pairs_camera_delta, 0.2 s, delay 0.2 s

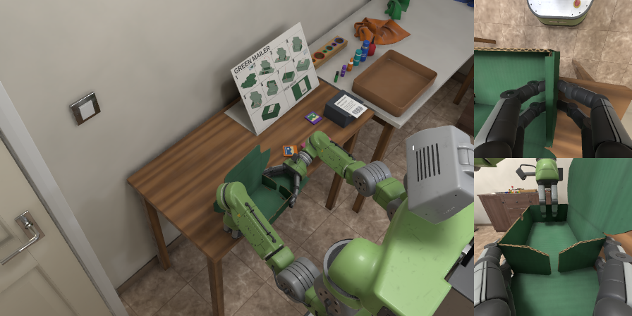R 139 119 1646, -67 70 -26, -73 -54 42, 126, tips 19 -79 144, 18 83 143, -18 77 145, -18 -78 146. L 12 239 1550, 11 51 86, -63 70 -33, 4, tips 19 12 143, 18 -8 142, -18 -8 142, -18 12 143. Base. Camera 2182, 0 -61 -79

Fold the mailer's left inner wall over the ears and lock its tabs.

R: position x=+0 y=+0 z=+0 thumb thumb_x=+0 thumb_y=+2 thumb_z=+1 index index_x=+0 index_y=-1 index_z=+1 middle middle_x=+0 middle_y=-4 middle_z=+3 ring ring_x=+0 ring_y=+2 ring_z=+1 | L: position x=+0 y=+4 z=+3 rotation rx=-1.5 ry=-1.0 rz=+0.8 grip=-4 thumb thumb_x=+0 thumb_y=-17 thumb_z=-7 index index_x=+0 index_y=+23 index_z=-12 middle middle_x=+0 middle_y=+23 middle_z=-12 ring ring_x=+0 ring_y=-27 ring_z=-13 | base forward=+0 left=+0 turn_left=+0.0
